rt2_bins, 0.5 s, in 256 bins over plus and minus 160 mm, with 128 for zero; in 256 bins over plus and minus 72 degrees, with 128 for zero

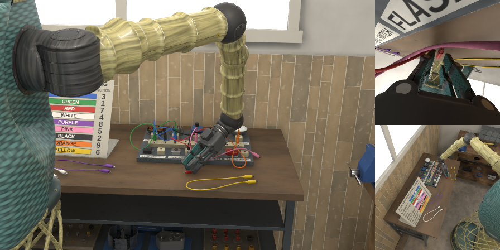R 639 -395 35, -64 53 -55, -64 -77 -1, 22. Base. Camera -933 -657 775, 92 16 -35, 18 -98 2

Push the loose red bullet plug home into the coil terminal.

0 128 128 125 128 128 128 205 128 128 128
